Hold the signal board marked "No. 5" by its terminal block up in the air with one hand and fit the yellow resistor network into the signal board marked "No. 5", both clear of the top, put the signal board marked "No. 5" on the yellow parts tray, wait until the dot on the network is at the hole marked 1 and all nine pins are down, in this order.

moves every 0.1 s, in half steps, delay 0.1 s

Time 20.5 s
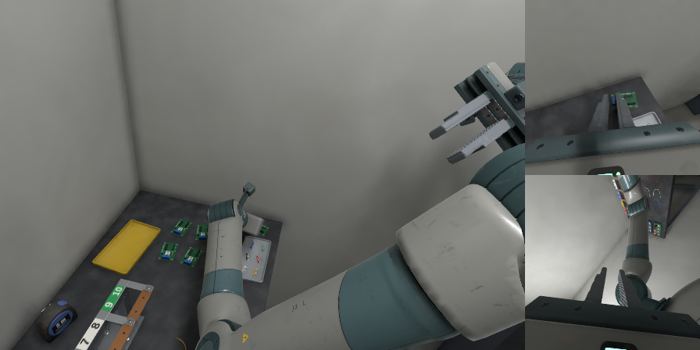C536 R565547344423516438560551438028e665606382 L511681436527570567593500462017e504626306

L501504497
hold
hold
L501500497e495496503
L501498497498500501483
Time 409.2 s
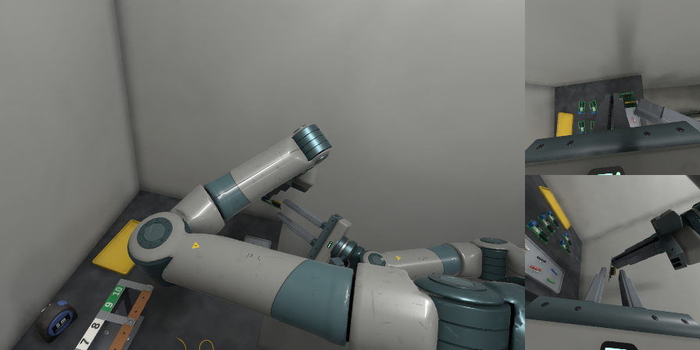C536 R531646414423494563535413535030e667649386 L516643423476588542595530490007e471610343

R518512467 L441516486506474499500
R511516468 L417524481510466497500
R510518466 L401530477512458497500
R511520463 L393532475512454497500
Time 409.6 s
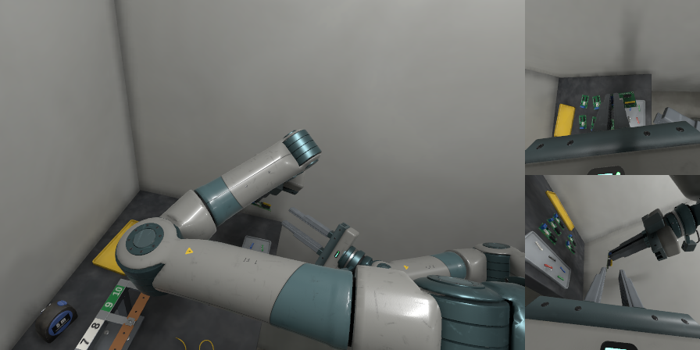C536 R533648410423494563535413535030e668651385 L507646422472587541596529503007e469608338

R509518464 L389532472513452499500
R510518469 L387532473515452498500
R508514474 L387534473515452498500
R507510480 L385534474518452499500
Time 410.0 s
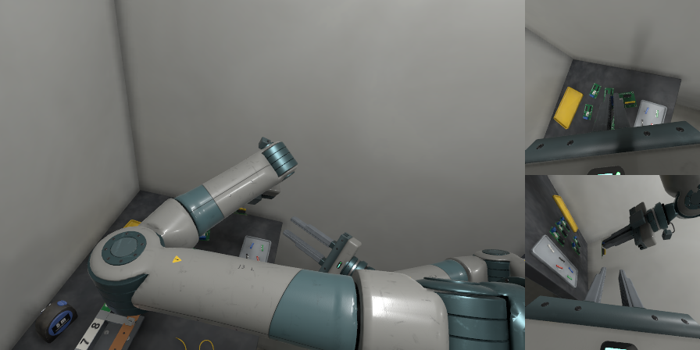C536 R534652404423494563535413535030e669655382 L488652418462584539591526533007e464600323

R505506485 L385534474520454498500
L384534472521454500500
L384532472521454500500
L386532471521454500500
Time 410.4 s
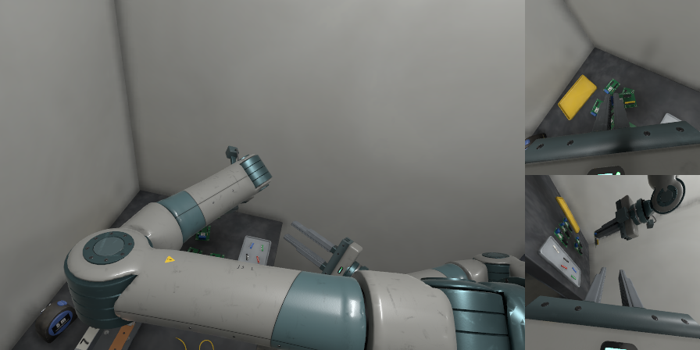C536 R535653403423494563535413535030e669656381 L470658414453580536579521557007e462591315

L387532473523454500500
L387532473523454500500
L387534473524456502500
L386532471526456501500
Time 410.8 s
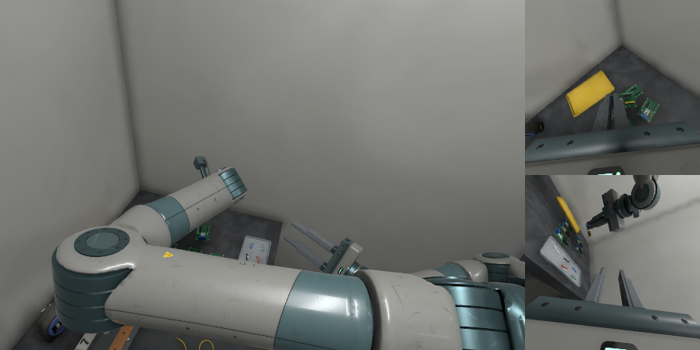C536 R535653403423494563535413535030e669656381 L454663411445577533565514575007e462587312

L384532472527456503500
L386532471527458503500
L399540473524462502500
L415548478520468502500
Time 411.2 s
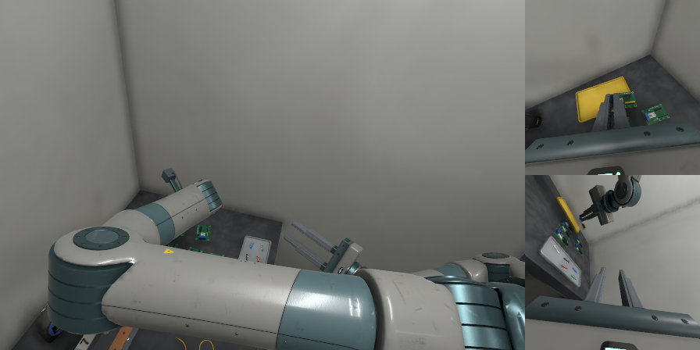C536 R535653403423494563535413535030e669656381 L436669407438572530546502589007e461585311

L444554484514478501500
L470554492
L488542495
L498530497
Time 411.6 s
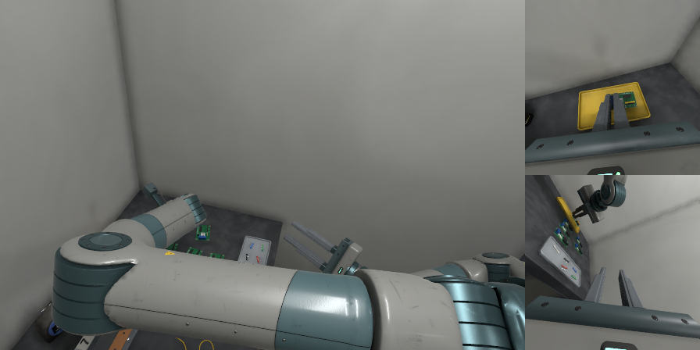C536 R535653403423494563535413535030e669656381 L426678405434570528535495594007e462589312

L502518496
hold
hold
hold
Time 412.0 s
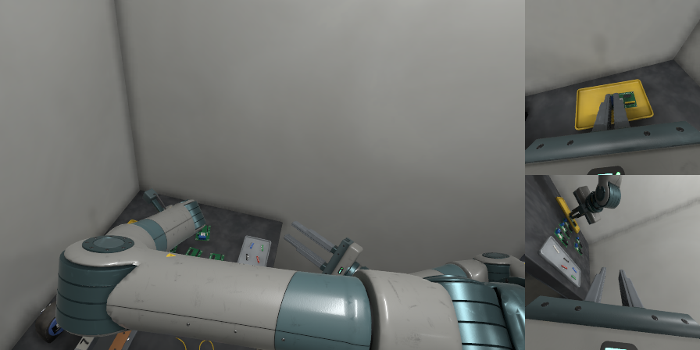C536 R535653403423493563536413535030e669656381 L427680405434569528535495594007e462590313

L502498499
L502496499500500500510
hold
hold
R501496497
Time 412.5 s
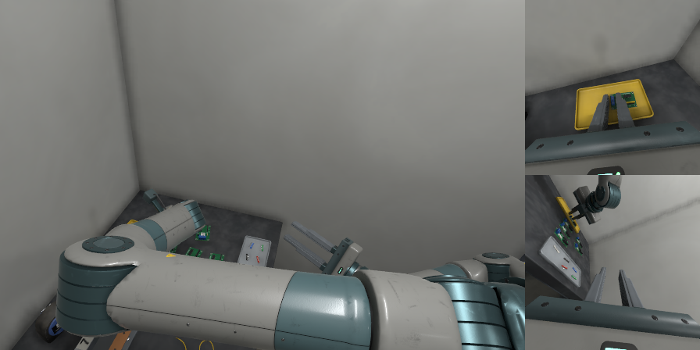C536 R535653403423494563535413535030e669656381 L426680405434569528535495594017e462590313

L502490496
L502476496
L505458497500500500540
L517432493500500500540
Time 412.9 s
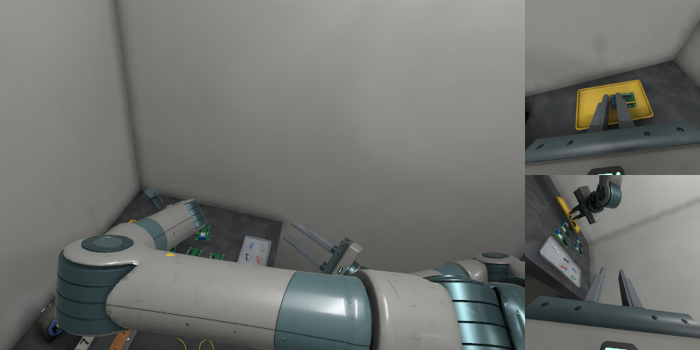C536 R535653403423494563535413535030e669656381 L426678405434569528535495594018e461589312

L530414487500500500540
L538402482500500500536
L542402480
L537416483
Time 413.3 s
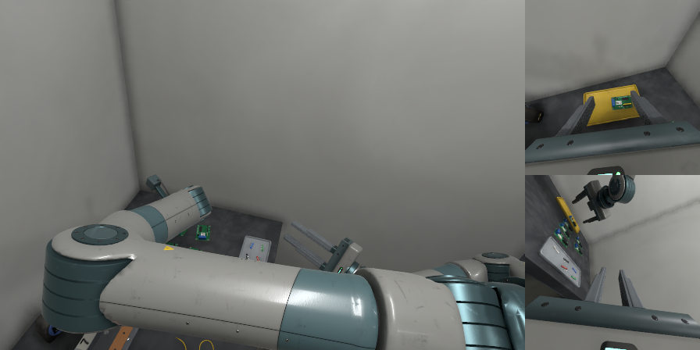C536 R535653403423493563536413535030e669656381 L431664403434569528535495594085e462580308

L529436486
L518460492
hold
L505490497
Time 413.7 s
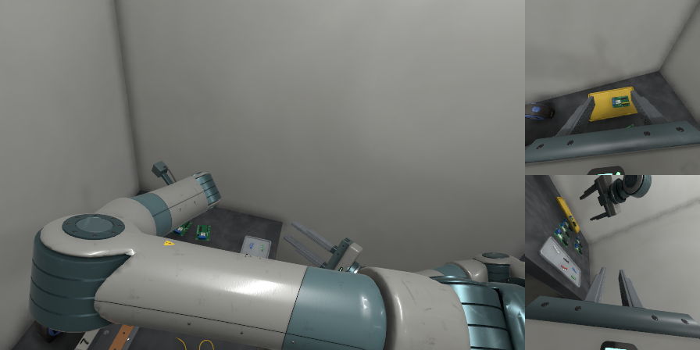C536 R535653403423493563536413535030e669656381 L435657401434569528535495594085e462575306

hold
hold
hold
hold
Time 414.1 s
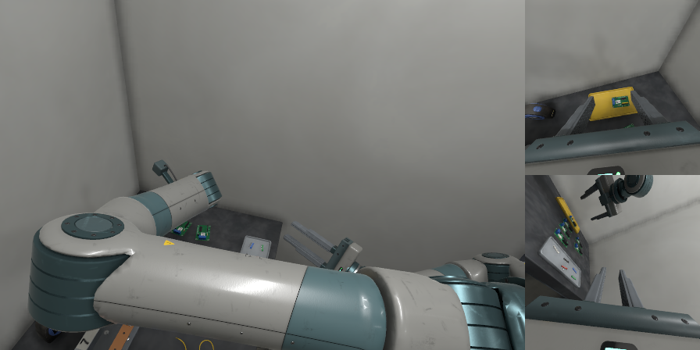C536 R534653403423494563535413535030e669656381 L435656401434569528535495594085e462575306

hold
hold
hold
hold
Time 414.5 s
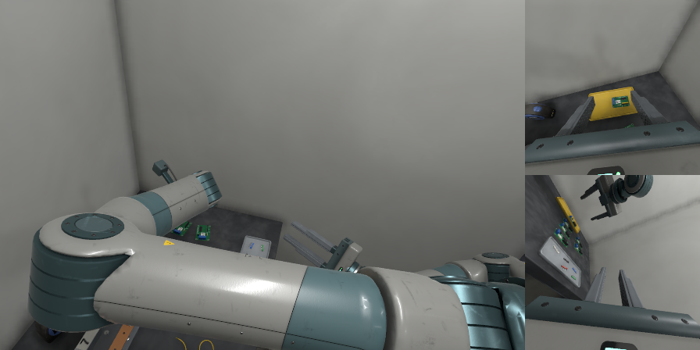C536 R534653403423494563535413535030e669656381 L435656401434569528535495594085e462575306

hold
hold
hold
hold
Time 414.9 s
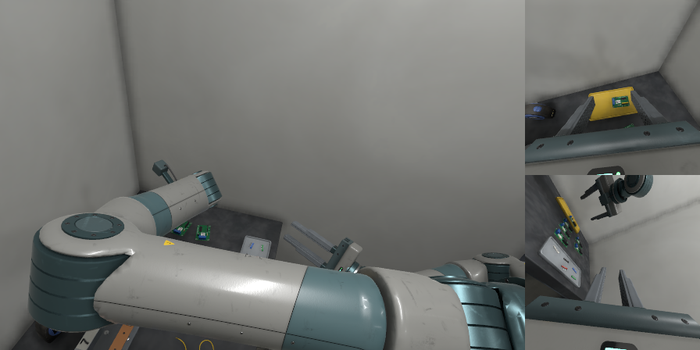C536 R535653403423494563535413535030e669656381 L435656401434569528535495594085e462575306

hold
hold
hold
hold
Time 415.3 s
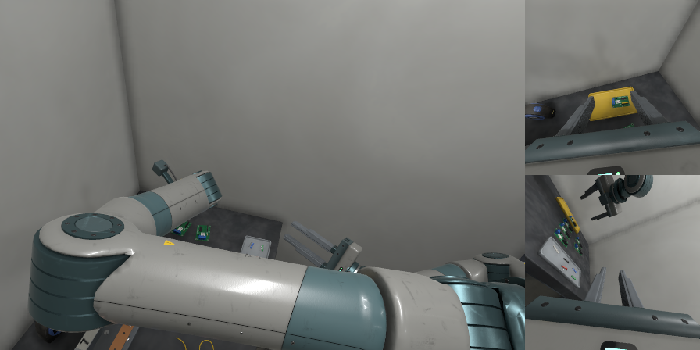C536 R535653403423494563535413535030e669656381 L435656401434569528535495594085e462575306

done
